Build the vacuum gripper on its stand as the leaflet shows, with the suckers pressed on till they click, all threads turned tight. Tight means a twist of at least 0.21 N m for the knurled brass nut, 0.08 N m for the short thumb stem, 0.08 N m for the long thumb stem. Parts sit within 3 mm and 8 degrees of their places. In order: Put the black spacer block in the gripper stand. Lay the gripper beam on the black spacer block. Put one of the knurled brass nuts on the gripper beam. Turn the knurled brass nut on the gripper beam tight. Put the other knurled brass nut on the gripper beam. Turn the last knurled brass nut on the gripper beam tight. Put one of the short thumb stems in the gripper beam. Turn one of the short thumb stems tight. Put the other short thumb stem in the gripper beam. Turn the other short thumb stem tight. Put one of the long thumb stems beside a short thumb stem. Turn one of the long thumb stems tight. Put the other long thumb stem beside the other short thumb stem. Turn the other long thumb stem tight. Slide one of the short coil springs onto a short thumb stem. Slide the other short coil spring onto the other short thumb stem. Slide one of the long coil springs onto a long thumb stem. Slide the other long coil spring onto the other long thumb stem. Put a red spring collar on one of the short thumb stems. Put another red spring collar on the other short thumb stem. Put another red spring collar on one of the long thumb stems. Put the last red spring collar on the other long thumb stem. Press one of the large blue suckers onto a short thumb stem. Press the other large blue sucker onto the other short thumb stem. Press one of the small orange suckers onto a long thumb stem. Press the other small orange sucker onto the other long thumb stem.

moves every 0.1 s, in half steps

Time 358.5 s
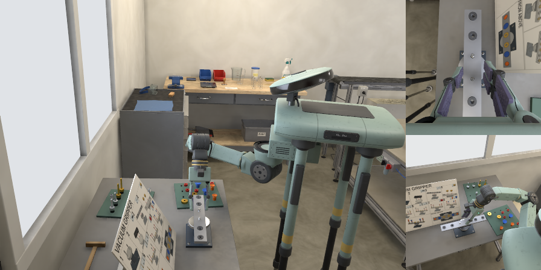C521 R501682534502589455400500496043e499666644

R473474585517500499500
R465484613523500500500
R461496624526500500500e554476562
R460512629527500502500e573460572
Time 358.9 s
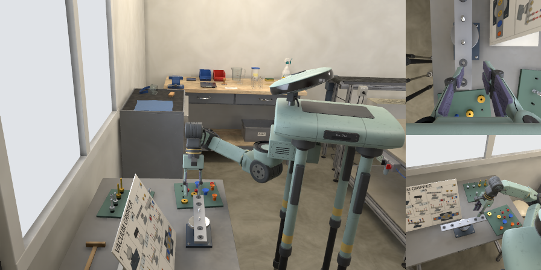C521 R493679558501595470400500496040e508662654

R461528628527500502500e581448566
R464546618528500500500e576452557
R469560596527500499500e557462536
R478570569526500500500e532478518
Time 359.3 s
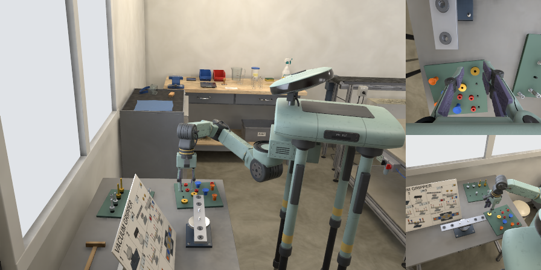C521 R486689581501599488400501496040e523653666

R488568543524500501500e508492504
R493554521518500503500e493502495
R498534507511500501500e492504496
R501516502506500501500e495500497
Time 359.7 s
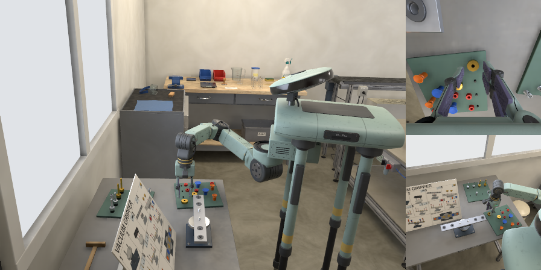C521 R485699585501600499400501496040e523653666

Re499496498
hold
hold
hold
R500510497
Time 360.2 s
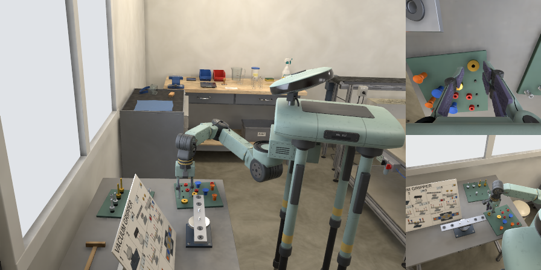C521 R485699585500600500400500496040e523653666

R502522496
R500532497
R500534500
R500526500
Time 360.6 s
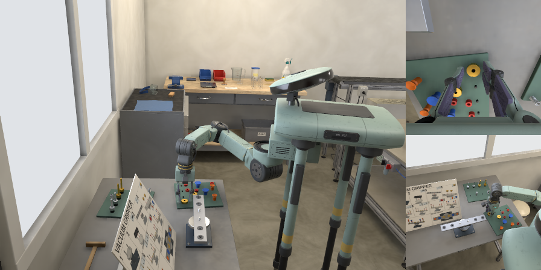C521 R485705585500600500400500496040e523655666

R500518500
R500508500
hold
hold
R500500500500500500460
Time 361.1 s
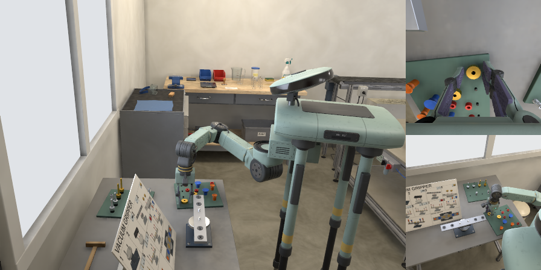C521 R485707585500600500400500496040e523656666

hold
hold
hold
hold
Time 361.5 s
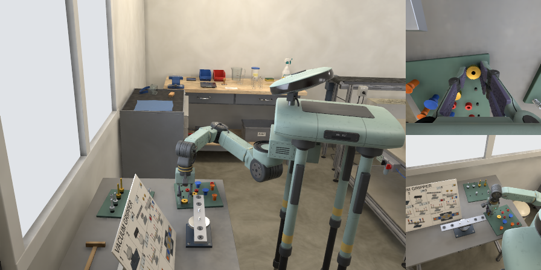C521 R485707585500600500400500496029e523656666

hold
hold
hold
R500492500
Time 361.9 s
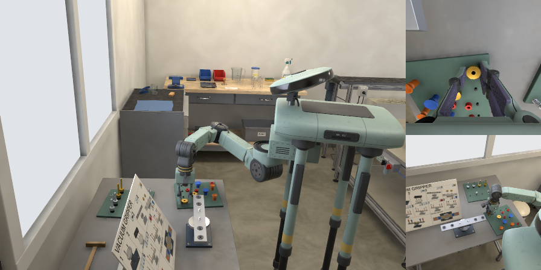C521 R485707585500600500400500496028e523656666

R500482500500498500500
R502464499500492500500
R503448495500482500500
R503432482500458500500e493454485
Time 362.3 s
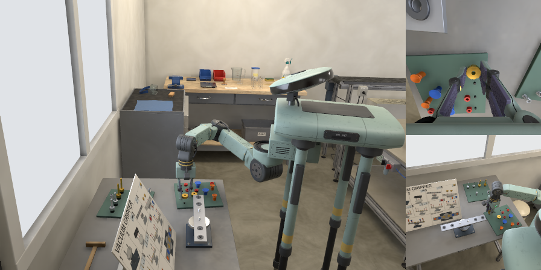C521 R485699584500600500401500486028e522653666

R508424468500432500500e486446476
R513420449500414500500e469448458
R516426433500406500500e463448450
R519436421500402500500e450458437
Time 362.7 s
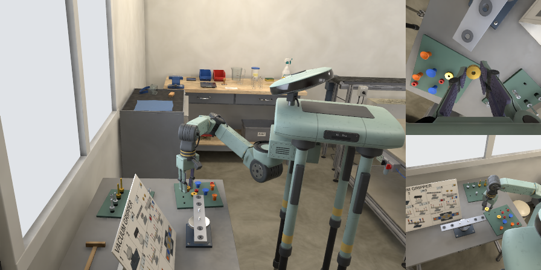C521 R488682572500600500428500431028e517642658

R521442414500400500500
R523454413500402500500
R524458404500400500500e434492412
R525468403500402500500e452472411
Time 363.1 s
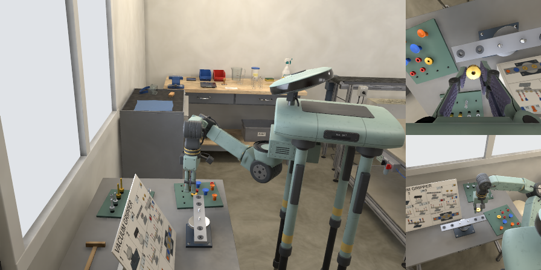C521 R493673553500600500491500400028e504639641

R525474403500402500500e458476408
R524482402500402500500
R524490404499404498500
R523502410499400498500e469500413
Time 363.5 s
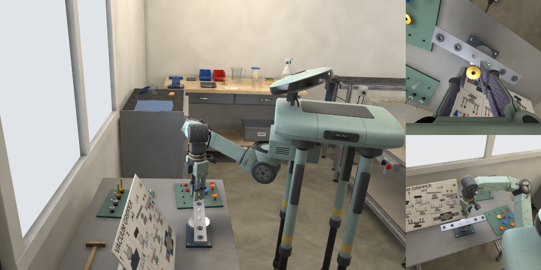C521 R498669533501600501559500419028e494637620

R520512425498404501500e481498431
R515520445498408501500e479520445
R508526463497414500500e478538459
R505526481500436500500
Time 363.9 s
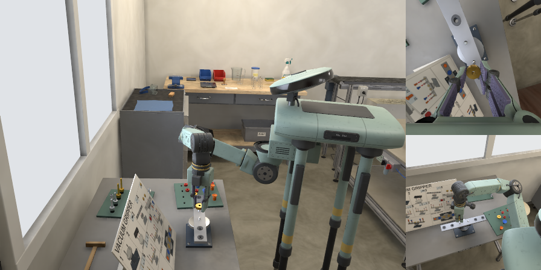C521 R501673523501600500594500465028e490640608

R502518493500464500500e496508495
R502508499498484501500e502496503
Re502496506
hold
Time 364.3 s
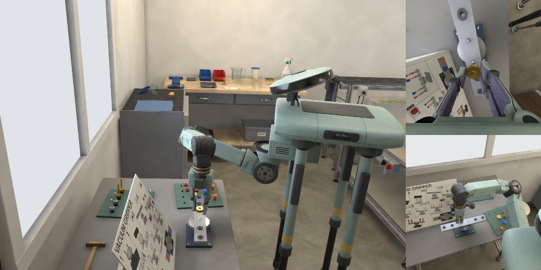C521 R501676522500600500598500481028e490641607

hold
hold
R501516504
R502530509
R501536507
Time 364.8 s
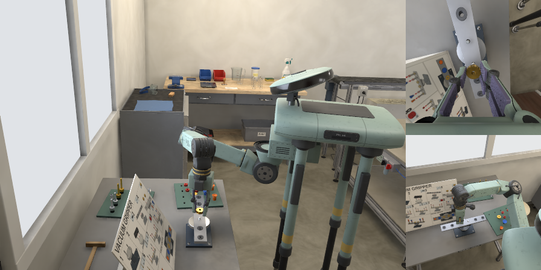C521 R502678523500600500598500481028e489643609

R500530503
R500524500
R500520500
R500512500
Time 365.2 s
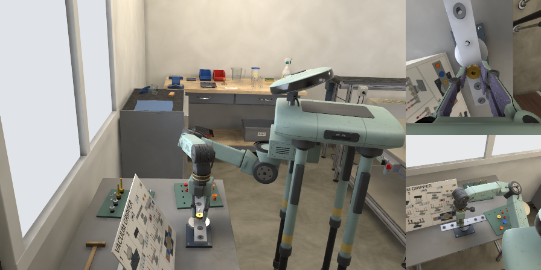C521 R502684523500600500598500481028e489646610

hold
hold
R500502500500542500500
R500504500500586500500
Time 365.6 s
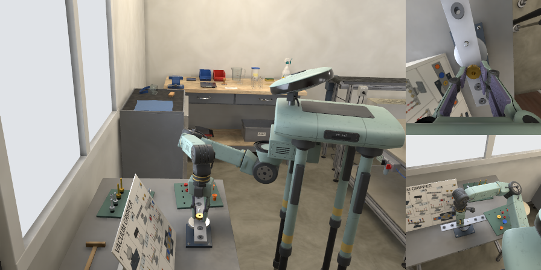C521 R502684523500600500596500472028e489645610

R500504500500608500500
R500504500500608500500e519452511
R500504500500610500500
R500504500500610500500e513472507
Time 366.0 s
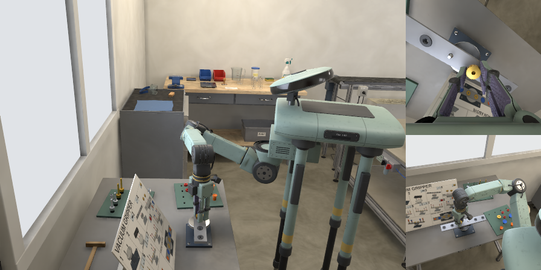C521 R502684523500600500549500413028e492636612

R498504501499610498500e507490505
R497504500499610498500e501500502
R497504500500608500500e501498502
R497504500500608500500e500502500
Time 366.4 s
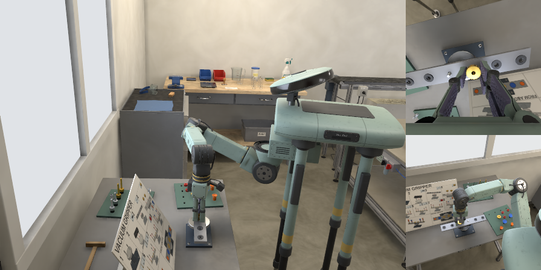C521 R502684523500600500473500404028e493634613

R498502501500610500500e501498502
R498502501500608500500e494510499
R498502501500610500500e500500500
R498502501500610500500e499504498
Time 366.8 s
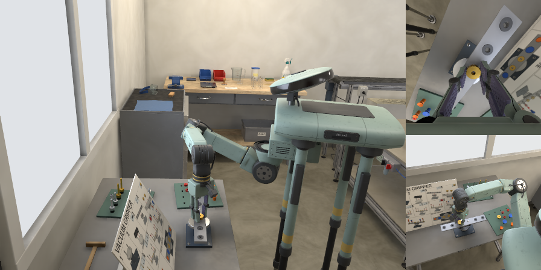C521 R502685523500600500413500450028e493635613

R498504501500610500500e503494500
R498504501500610500500e497506500
R498504501500608500500e503496500
R498504501500610500500e499504498
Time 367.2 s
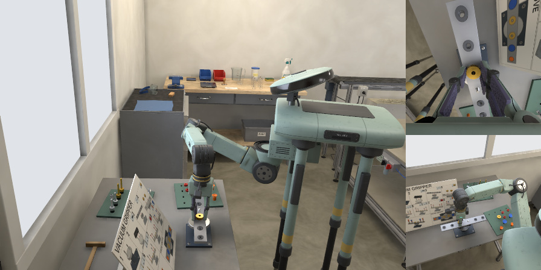C521 R502685523500600499401500516028e493634613

R498504501500610500500e503494500
R498502501500610500500e497504500
R498502501500608500500e500502500
R498502501500610500500e497508500
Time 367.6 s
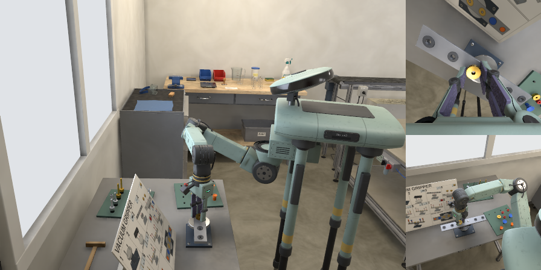C521 R502685523499600500441500581028e493634612

R498502501500610500500e501498502
R498502501500608500500e498502501
R498504501500610500500e501496502
R498504501500608500500e498504501
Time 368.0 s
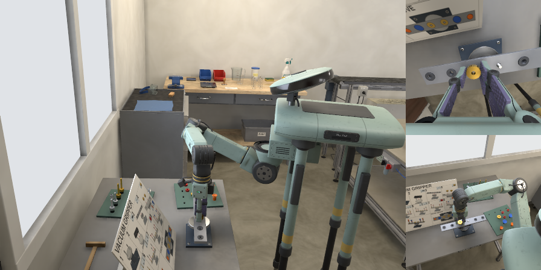C521 R502685523500600500524500597028e493634612

R498502501500610500500
R498502501500602500500e513474507
R500502500500566500500
hold
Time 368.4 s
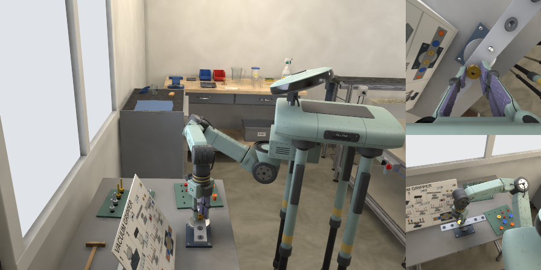C521 R502685523500600501579500561028e495631613

hold
R500502500500500500500
R500504500500500500510
R500504500500494500508
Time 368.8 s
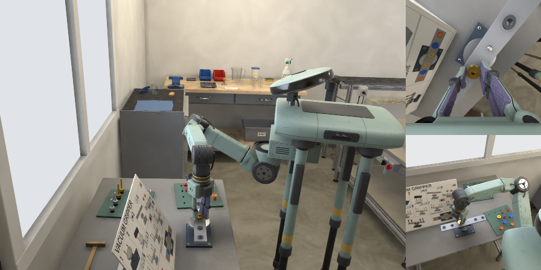C521 R502685523500600500580500559028e495630613

R500502500500480500500
R500500500500444500500
R500498500500408500500
R500500500500390500500
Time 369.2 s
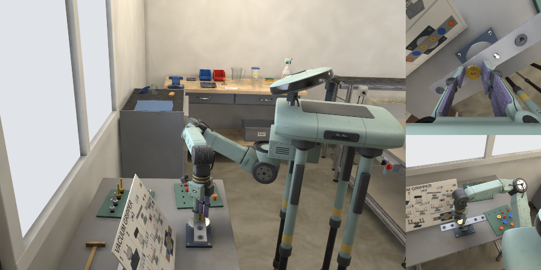C521 R502685523500600500544500590036e493634612

R500500500500384500500e478552492
R500500500500386500500
R500500500500388500500e492520496
R500500500500386500500e496510498
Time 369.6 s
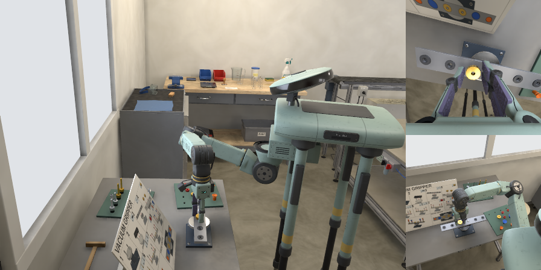C521 R501685523500600500464500593036e490643611

R500500500500386500500e501496502
R500502500500388500500e500502500
R500500500500384500500e502492503
R500500500500386500500
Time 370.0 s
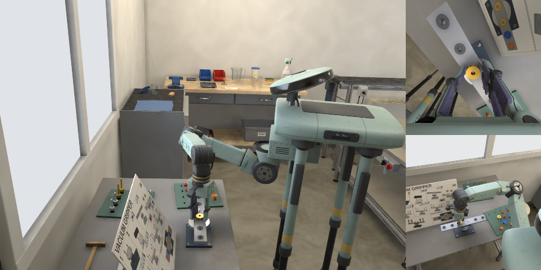C521 R502685523500600500407500537036e490643611

R500498500500386500500e502494503
R500500500500388500500e501500502
R500500500500384500500e502492503
R500500500500384500500e497506500
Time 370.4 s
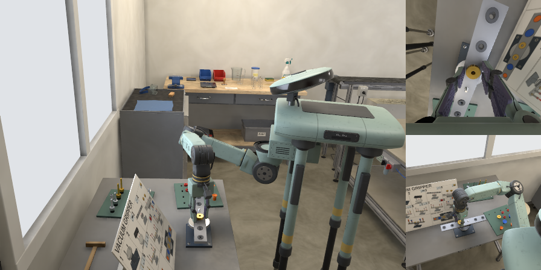C521 R502685523500600500410500457036e490643611

R500500500500388500500e501494502
R500500500500388500500e499504498
R500500500500388500500e502494503
R500500500500384500500e499504498
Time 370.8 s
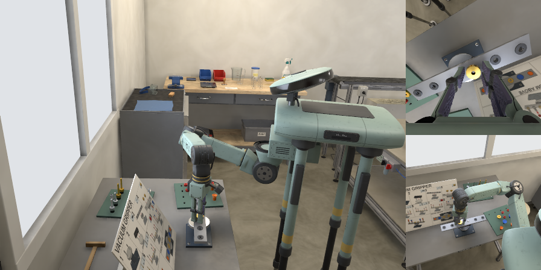C521 R502685523500600500461500408036e490643611

R500498500500386500500e501496502
R500500500500388500500e499504498
R500500500500386500500e501496502
R500500500500384500500e499504498
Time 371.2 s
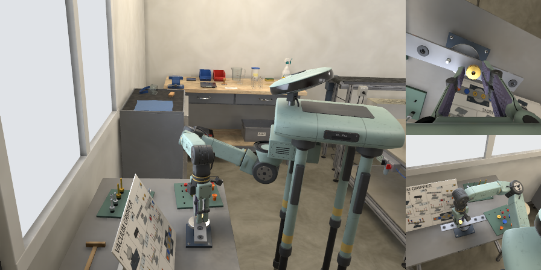C521 R502685523501600500540500409036e490643611

R500500500500386500500e501494502
R500500500500388500500e499504498
R500500500500396500464
R500500500500438500500
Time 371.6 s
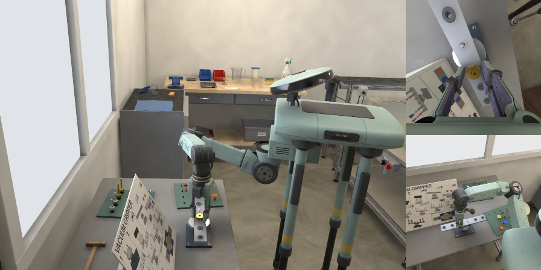C521 R502685523501600500596500471034e489644610

R499500498500492500500
R500500500500550500500
R500500500500592500500
R500500500500610500500
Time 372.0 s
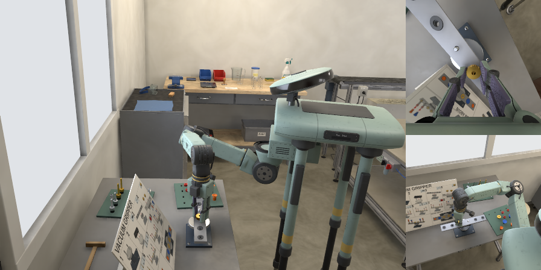C521 R502685523501600500577500436028e490642611

R500500500500616500500
R500500500500616500500
R500500500500614500500e511476504
R500500500500612500500e500500500
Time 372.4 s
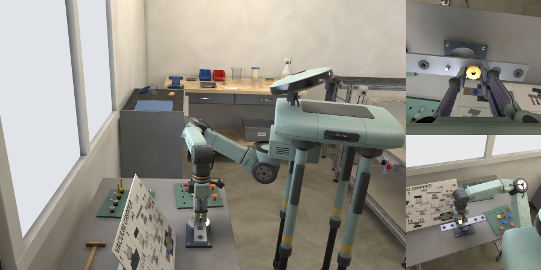C521 R502685523501600500505500400028e493634613

R499500498500612500500e499500498
R499500498500616500500e499500498
R497500500500614500500e503496500
R497500500500616500500e499504498
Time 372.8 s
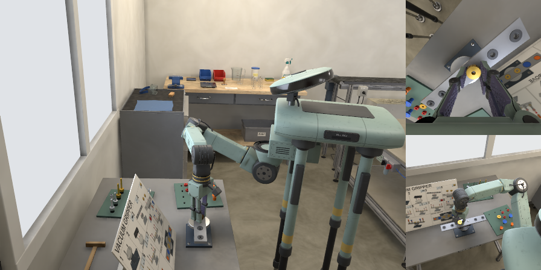C521 R502685523500600499430500429028e493634613

R497500500500614500500e499502498
R497500500500616500500e496506498
R497500500500616500500e502496499
R498500501500612500500e500500500
